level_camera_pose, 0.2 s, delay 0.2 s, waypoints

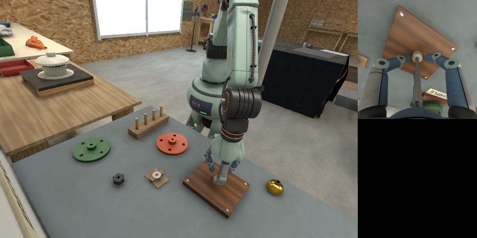R 168 448 393, 1 100 0, 76 0 -65, 38, tips 0 -27 147, 24 14 147, -24 13 146. Base. Camera 1312, 5 55 84, 100 -9 0
R542612348501600500576500435038t500500500i500500500m500500500 B500500500

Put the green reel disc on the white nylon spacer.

R542609348500600500576500435047t500495500i504502500m496503501 B499500500
